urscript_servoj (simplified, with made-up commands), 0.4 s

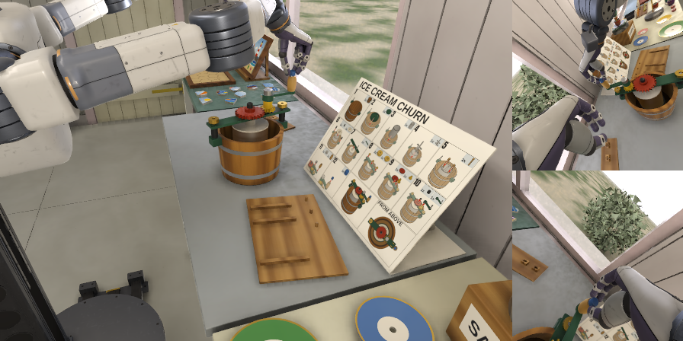R joints 100 6 -92 58 69 -69 53, 727 19 1062, 3 0 -100, 100 7 3, 14, tips 15 31 125, 24 60 125, 6 59 125, -10 43 56, -22 42 51. L joints 105 40 -92 64 119 -72 -36, 667 217 1116, 0 0 -100, -50 87 0, 10, tips 15 -34 125, 24 -60 125, 6 -58 125, -10 -40 66, -22 -39 59. Torso joints 668. Base. Camera 168 -797 1341, 40 74 -53, 88 -48 0
right: servoj([1.7406, 0.1133, -1.6022, 1.0175, 1.1979, -1.2028, 0.9184])
right: rq_move(218)
right: set_thumb([0.015, 0.031, 0.125])
right: set_index([0.024, 0.060, 0.125])
right: set_middle([0.006, 0.059, 0.125])
right: set_ring([-0.010, 0.043, 0.056])
right: set_little([-0.022, 0.042, 0.051])
left: servoj([1.8395, 0.6937, -1.6053, 1.1148, 2.0703, -1.2510, -0.6362])
left: rq_move(229)
left: set_thumb([0.015, -0.034, 0.125])
left: set_index([0.024, -0.060, 0.125])
left: set_middle([0.006, -0.058, 0.125])
left: set_ring([-0.010, -0.040, 0.066])
left: set_little([-0.022, -0.039, 0.059])
set_torso([0.668])
set_base([0.000, 0.000, 0.0000])

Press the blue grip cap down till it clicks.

right: servoj([1.7608, 0.1020, -1.5860, 0.9929, 1.2126, -1.2229, 0.8942])
right: rq_move(199)
right: set_thumb([0.015, 0.028, 0.125])
right: set_index([0.024, 0.066, 0.125])
right: set_middle([0.006, 0.065, 0.125])
right: set_ring([-0.010, 0.041, 0.062])
right: set_little([-0.022, 0.041, 0.056])
left: servoj([1.8811, 0.8864, -1.6714, 1.7173, 1.9117, -1.0480, -0.2141])
left: rq_move(245)
left: set_thumb([0.015, -0.037, 0.124])
left: set_index([0.024, -0.058, 0.125])
left: set_middle([0.006, -0.057, 0.125])
left: set_little([-0.021, -0.039, 0.059])
set_base([0.000, 0.000, -0.0006])
